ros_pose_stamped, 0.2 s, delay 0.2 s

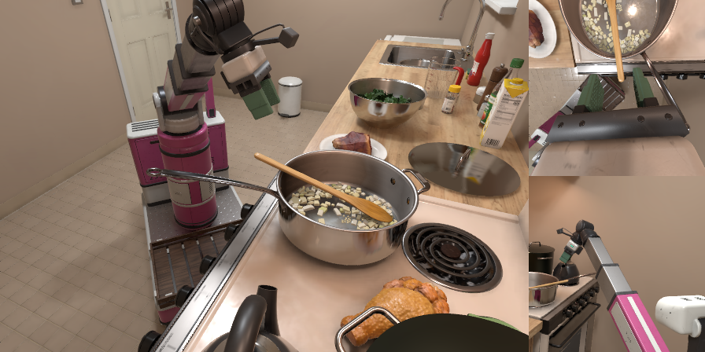R 733 85 257, 28 36 -89, 80 -60 1, 47. Camera 1280 -134 491, -77 30 -56, 37 93 0
pose: {position: {x: 0.7333, y: 0.0846, z: 0.2567}, orientation: {x: -0.870, y: -0.433, z: -0.212, w: 0.102}}
gripper: {position: 0.0475}

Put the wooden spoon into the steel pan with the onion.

pose: {position: {x: 0.7325, y: 0.0843, z: 0.2849}, orientation: {x: -0.870, y: -0.434, z: -0.212, w: 0.103}}
